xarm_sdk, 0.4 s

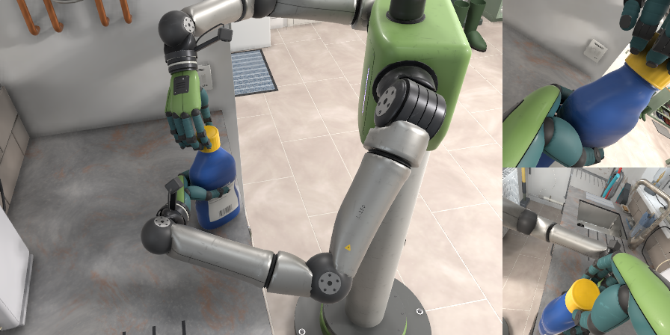R 449 236 1170, -25 0 -97, -1 100 0, 42, tips 13 20 124, 22 76 125, 4 77 126, -12 69 122, -28 85 110. L 448 235 1029, -67 -66 -34, -70 71 0, 54, tips 15 -11 125, 20 -81 125, 3 -80 125, -13 -80 121, -28 -79 109. Camera 218 959 1761, 14 -72 -68, -99 -15 -5
right.set_servo_cartesian([449.4, 235.5, 1170.0, 179.7, -14.6, -179.2])
right.set_gripper_position(371)
right.move_thumb(13.4, 19.5, 124.2)
right.move_index(21.7, 76.1, 125.4)
right.move_middle(4.2, 76.8, 125.5)
right.move_ring(-12.4, 69.3, 121.7)
right.move_little(-27.7, 84.6, 109.7)
left.set_servo_cartesian([448.2, 234.6, 1029.1, -179.9, -70.3, -135.6])
left.set_gripper_position(482)
left.move_thumb(15.5, -11.2, 124.6)
left.move_index(20.3, -81.0, 125.4)
left.move_middle(3.4, -80.2, 125.1)
left.move_ring(-12.7, -79.9, 121.3)
left.move_little(-27.9, -78.6, 108.8)

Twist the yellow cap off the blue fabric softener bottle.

right.set_servo_cartesian([449.2, 235.0, 1167.9, 180.5, -14.5, -182.4])
right.set_gripper_position(420)
right.move_thumb(13.0, 16.3, 124.4)
right.move_index(21.3, 79.4, 125.5)
right.move_middle(3.6, 79.7, 125.5)
right.move_ring(-12.4, 72.5, 121.7)
right.move_little(-27.8, 88.0, 109.7)
left.set_servo_cartesian([448.0, 234.7, 1029.1, -181.0, -70.3, -134.6])
left.set_gripper_position(354)
left.move_thumb(18.3, -54.4, 112.4)
left.move_index(20.1, -57.6, 121.3)
left.move_middle(4.0, -67.1, 122.3)
left.move_ring(-12.4, -75.3, 120.7)
left.move_little(-27.8, -74.7, 108.9)
